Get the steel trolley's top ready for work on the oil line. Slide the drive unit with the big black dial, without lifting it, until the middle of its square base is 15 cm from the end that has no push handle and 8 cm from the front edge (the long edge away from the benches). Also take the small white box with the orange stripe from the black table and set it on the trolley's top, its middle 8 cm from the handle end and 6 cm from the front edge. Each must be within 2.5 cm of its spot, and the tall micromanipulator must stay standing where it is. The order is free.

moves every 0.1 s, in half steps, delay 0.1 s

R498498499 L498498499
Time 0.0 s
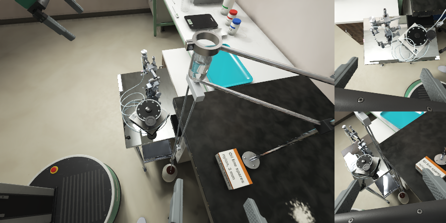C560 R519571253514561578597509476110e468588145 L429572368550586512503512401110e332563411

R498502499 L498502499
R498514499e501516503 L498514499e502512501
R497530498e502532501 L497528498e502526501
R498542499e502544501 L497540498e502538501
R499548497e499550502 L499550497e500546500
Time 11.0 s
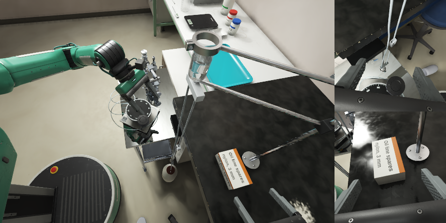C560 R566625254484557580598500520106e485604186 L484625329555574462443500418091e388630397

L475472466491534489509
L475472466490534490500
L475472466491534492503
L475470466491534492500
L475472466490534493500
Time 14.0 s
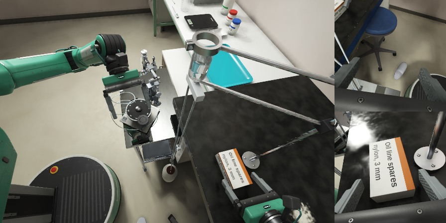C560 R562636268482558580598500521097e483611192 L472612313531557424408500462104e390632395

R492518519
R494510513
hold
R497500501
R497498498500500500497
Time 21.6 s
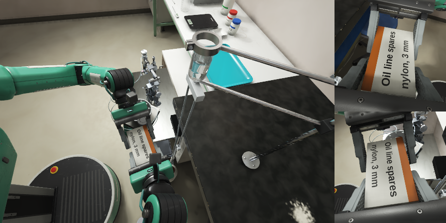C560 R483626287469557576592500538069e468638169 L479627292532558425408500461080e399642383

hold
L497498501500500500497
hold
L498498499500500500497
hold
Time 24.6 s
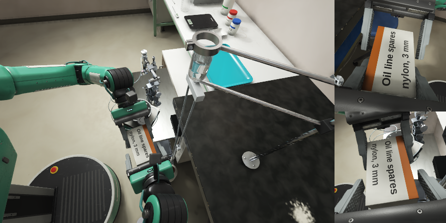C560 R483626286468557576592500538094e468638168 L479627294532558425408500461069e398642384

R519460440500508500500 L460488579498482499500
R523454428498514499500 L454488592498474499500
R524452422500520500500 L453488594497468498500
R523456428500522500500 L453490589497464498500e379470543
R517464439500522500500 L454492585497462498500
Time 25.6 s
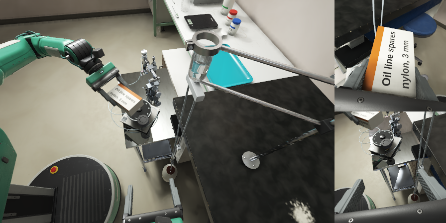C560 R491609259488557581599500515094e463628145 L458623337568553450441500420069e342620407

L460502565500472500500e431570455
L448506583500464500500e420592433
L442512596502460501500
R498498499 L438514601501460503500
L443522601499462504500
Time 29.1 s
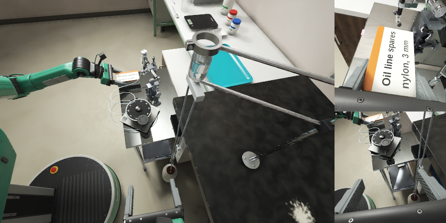C560 R492609259488557581599500515094e463628145 L446664395579557520525500403069e314657370

L499508497
L498506499
L498506499
L500504500
L500504500
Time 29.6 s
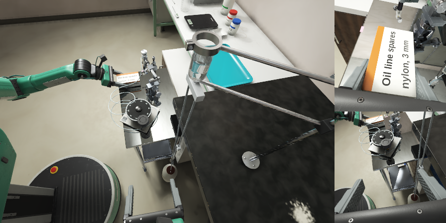C560 R492609259488557581599500515094e463628145 L446666394579557520525500403069e314658368

L498502499
L498504499
L498504499
L498504499
L498498499
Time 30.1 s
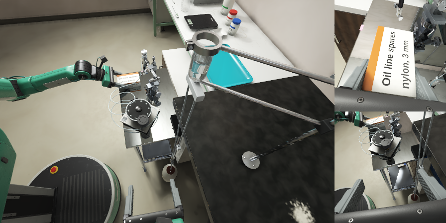C560 R492609259488557581599500515094e463628145 L446668394580557520525500403069e314658368

hold
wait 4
L498498499500500500519
hold
hold
hold
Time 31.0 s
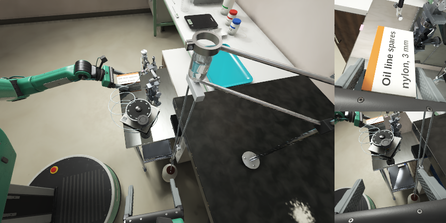C560 R492609259488557581599500515094e463628145 L446668394579557520525500403088e313658368

L496492499
L488482497
L479470495
L471458492500498500500
L465444498500496500500
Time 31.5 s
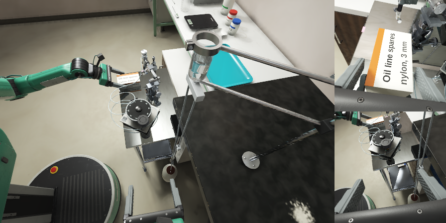C560 R492609259488557581599500515094e463628145 L443663394579557520525500403088e312657368

L457432509500492500500
L454422517500490500500
L459416518500488500500e490476522
L467418513500488500500e499476526
L473426504500492500500
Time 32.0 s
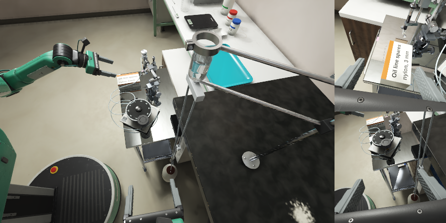C560 R492609259488557581599500515094e463628145 L433644397577557527533500406088e307652370

L481440496500494500500
L487458494
L493474495
hold
hold
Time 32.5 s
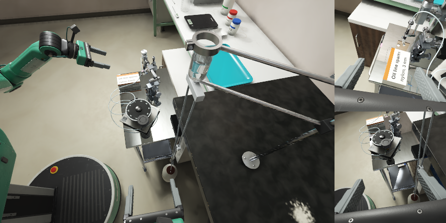C560 R492609259488557581599500515094e463628145 L429632397576558530536500407088e308649374

hold
hold
hold
hold
hold
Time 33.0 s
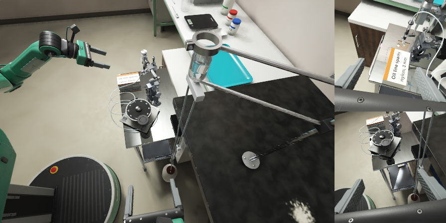C560 R492609259488557581599500515094e463628145 L429632397576558530536500407088e308648374

hold
hold
hold
hold
hold
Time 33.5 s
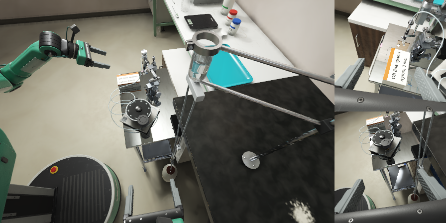C560 R492609259488557581599500515094e463628145 L429632397576558530536500407088e308649374

done
